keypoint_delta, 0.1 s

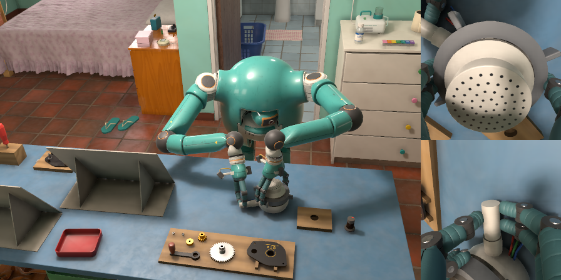R 56 1126 1203, 10 80 -60, -13 61 79, 15, tips 0 -16 144, 12 16 145, -12 17 146. L 165 1092 1217, -1 100 0, 79 0 61, 114, tips 0 66 146, 12 -65 147, -12 -65 147. Base. Camera 1155, -4 57 82, 100 6 0

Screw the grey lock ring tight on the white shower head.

R500500500498508511502490488t500523489i500480491m500480491 L500498500489499492511501509t500496501i500503502m500504501
